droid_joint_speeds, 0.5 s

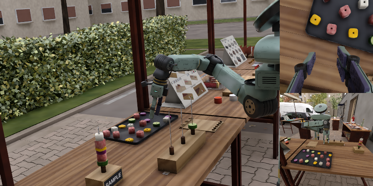R joints 39 111 -71 111 -78 92 65, 674 173 958, 28 5 -96, 21 -98 1, 44. Torso joints 562. Base. Camera -79 1475 1437, 52 -82 -24, -86 -51 -9

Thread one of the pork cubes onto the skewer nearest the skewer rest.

[-0.18, -0.09, -0.33, -0.33, -0.22, -0.13, 0.07, 0.63, 0.000, 0.000, 0.000, 0.000]
